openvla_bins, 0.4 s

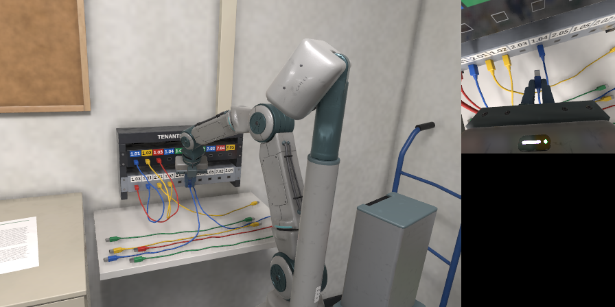R -153 112 1341, -13 74 65, 98 -1 21, 13. Base. Camera 660, 5 -95 -30

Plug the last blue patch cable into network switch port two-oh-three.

109 132 154 129 103 119 0 128 128 128
